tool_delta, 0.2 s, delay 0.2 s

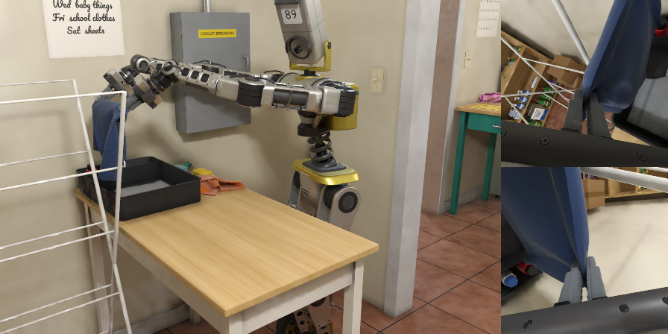R -561 254 1759, -69 63 -36, -47 -77 -44, 8. L -427 255 1583, -81 59 -7, 45 69 57, 7. Base. Camera 631, 0 28 96, 100 1 0

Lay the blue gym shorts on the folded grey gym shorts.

R496495474505500500497 L510507475496498500498
